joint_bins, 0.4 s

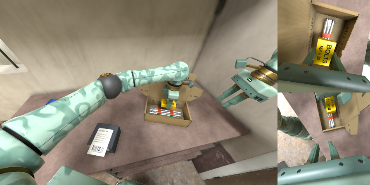R joints 95 55 -74 97 144 -112 -15, 485 -249 1092, -4 35 -94, 100 9 -1, 30. L joints 86 -3 -80 61 111 -113 15, 533 -48 967, 3 -1 -100, -100 -9 -3, 49. Torso joints 337. Base. Head 15 43. Camera 146 22 1378, 70 20 -68, 27 -96 0

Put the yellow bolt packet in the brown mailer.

128 128 128 128 128 128 128 68 117 126 126 122 113 139 117 105 128 128 128 128 128 128
